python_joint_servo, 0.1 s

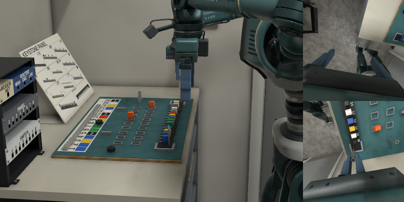R joints 103 87 -114 102 -91 79 -75, 374 -481 1008, 0 1 -100, 100 0 0, 13. L joints -10 110 28 134 117 -89 50, 292 297 1181, 0 0 -100, 0 -100 0, 110. Torso joints 501. Base. Camera 216 1381 1487, 14 -95 -30, -99 -14 -2
right.servo_j([1.792, 1.522, -1.991, 1.779, -1.596, 1.373, -1.317])
right.gripper.move(0.013)
left.servo_j([-0.167, 1.921, 0.496, 2.338, 2.035, -1.547, 0.880])
left.gripper.move(0.110)
torso.move(0.501)
base.move(0.000, 0.000, 0.000)

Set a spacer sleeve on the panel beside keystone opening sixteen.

right.servo_j([1.781, 1.518, -1.996, 1.776, -1.599, 1.357, -1.316])
right.gripper.move(0.000)
